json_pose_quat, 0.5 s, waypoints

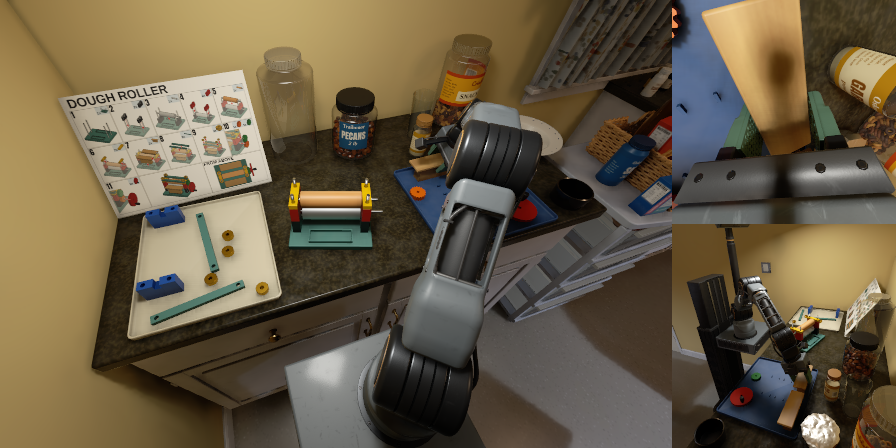R 559 -362 58, 39 1 -92, 92 2 39, 49. Base. Camera 12 142 602, 59 -20 -78, -32 -95 0
{"arm": {"position": [0.559, -0.362, 0.058], "rotation": [0.140, 0.684, 0.702, 0.142], "gripper": 0.049}, "base": [0.000, 0.000, 0.000]}

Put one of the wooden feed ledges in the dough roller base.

{"arm": {"position": [0.557, -0.358, 0.076], "gripper": 0.038}}
